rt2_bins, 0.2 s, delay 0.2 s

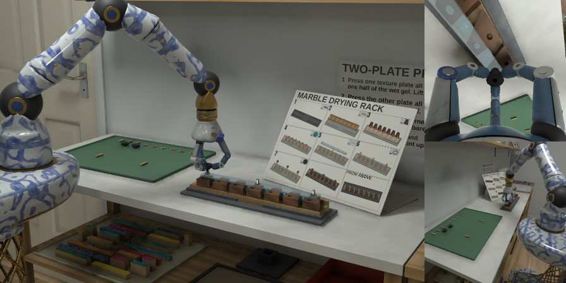R 419 -352 71, 0 0 -100, -47 88 0, 25, tips 0 -20 132, 18 10 131, -18 11 132. Base. Camera -944 -1295 597, 80 54 -26, 56 -83 -1

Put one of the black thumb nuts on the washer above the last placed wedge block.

0 128 128 128 128 128 128 236 128 128 128 128 128 128 128 128 128 128 128 128
